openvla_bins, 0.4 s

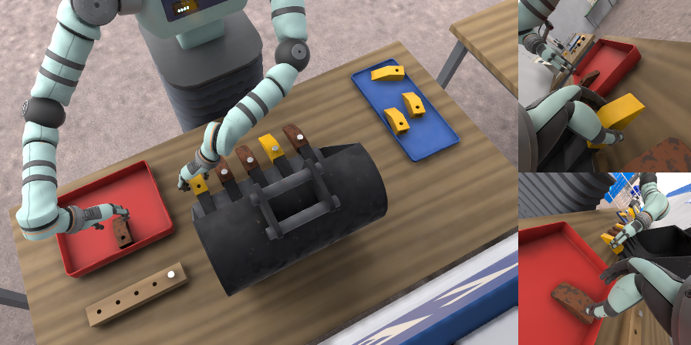R -385 129 1013, 4 44 90, 89 -42 16, 48, tips 13 9 105, 20 70 106, 6 70 105. L -179 26 1095, 6 45 89, 90 -41 15, 44, tips 13 -10 105, 18 -67 106, 4 -67 106. Base. Camera 1051, -4 -44 -90

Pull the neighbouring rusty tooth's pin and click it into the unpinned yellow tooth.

129 128 128 128 128 128 153 128 128 128 128 128 128 128 128 128 129 128 127 128 128 128 166 128 128 128 128 127 128 128 127 128 128 128 128
